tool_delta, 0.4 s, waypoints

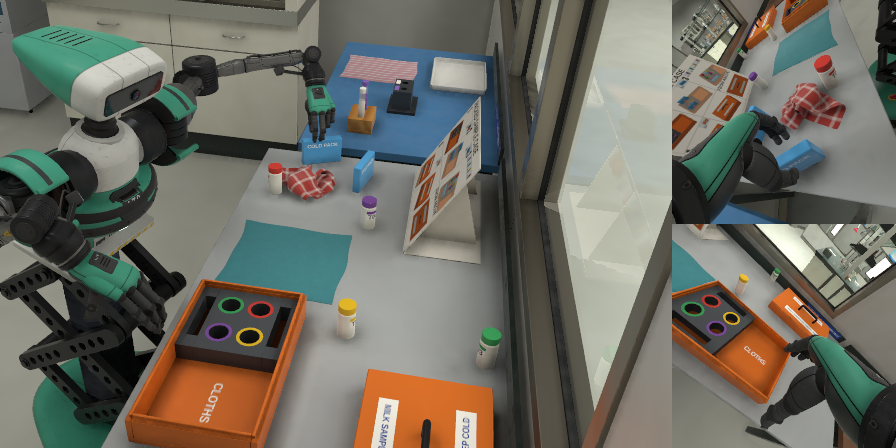R -316 779 881, 1 100 0, 100 -1 -5, 96, tips 15 -12 123, 21 106 124, 4 106 125, -13 107 122, -28 104 102. L -23 917 1868, 1 100 0, -29 1 96, 46, tips 15 -16 124, 24 -77 125, 6 -77 125, -10 -40 66, -22 -40 60. Base. Camera 1014, 2 55 83, 100 -4 0

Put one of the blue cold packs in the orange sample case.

R500500500 L498499531500500501501t500500500i500500500m500500500r500500500l500500500 B500500500
